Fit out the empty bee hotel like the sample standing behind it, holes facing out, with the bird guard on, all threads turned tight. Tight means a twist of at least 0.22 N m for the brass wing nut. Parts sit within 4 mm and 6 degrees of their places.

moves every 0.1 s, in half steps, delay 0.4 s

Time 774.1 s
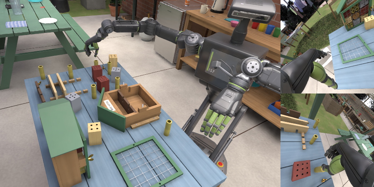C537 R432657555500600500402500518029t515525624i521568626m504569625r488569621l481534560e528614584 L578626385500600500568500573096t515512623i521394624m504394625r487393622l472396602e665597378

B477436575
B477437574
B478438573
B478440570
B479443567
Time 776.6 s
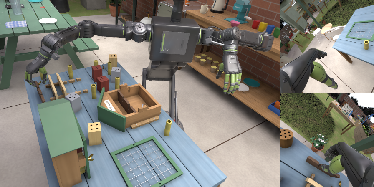C537 R383657469500600500417500444029t515525624i521568626m504569625r488569621l481534560e430614554 L606626448500600500498500600096t515512623i521394624m504394625r487393622l472396602e673597509

R495534519
R501526506
R502512501
hold
R502498501
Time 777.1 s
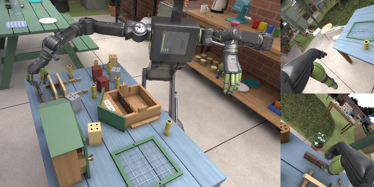C537 R382662474500600500417500444029t515525624i521568626m504569625r488569621l481534560e430611560 L606626449500600500498500600096t515512623i521394624m504394625r487393622l472396602e673597509

hold
hold
R490496513500504500500
R481496521500506500500
R484496521500506500500
R492498511
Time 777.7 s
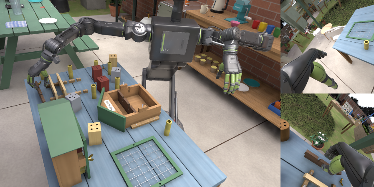C537 R381665475500600500417500444029t515525624i521568626m504569625r488569621l481534560e429611560 L606626448500600500498500600096t515512623i521394624m504394625r487393622l472396602e673597509

hold
R500496503
hold
hold
hold
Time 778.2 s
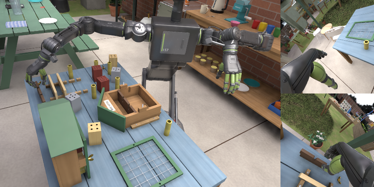C537 R378665478500600500415500447029t515525624i521568626m504569625r488569621l481534560e430610561 L606626448500600500498500600096t515512623i521394624m504394625r487393622l472396602e673597509

hold
R503518502
R503540502499500502500
R502558501
R502564501
R502556501
R502540501
R502520501
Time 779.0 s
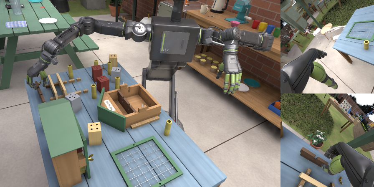C537 R378670478500600500415500447029t515525624i521568626m504569625r488569621l481534560e430610561 L606626448500600500498500600096t515512623i521394624m504394625r487393622l472396602e673597509

hold
hold
hold
hold
hold
